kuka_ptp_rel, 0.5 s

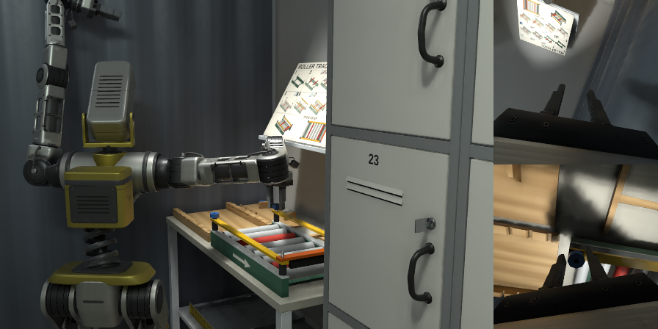R joints 76 114 -69 117 -82 94 41, 240 -506 112, 1 -2 -100, -60 -80 1, 38. L joints 168 -7 129 18 111 102 163, 312 44 757, 40 -87 -28, 88 45 -13, 41. Torso joints 356. Camera -1574 -544 551, 98 8 -16, 7 -100 -1

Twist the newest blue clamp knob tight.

R: PTP_REL {A1 1.45, A2 -0.48, A3 -0.91, A4 0.25, A5 -0.88, A6 0.92, A7 -59.19}
L: PTP_REL {A1 0.56, A2 -0.73, A3 -0.06, A4 1.91, A5 -0.07, A6 0.37, A7 -0.95}
SET_torso({t1 0.9})
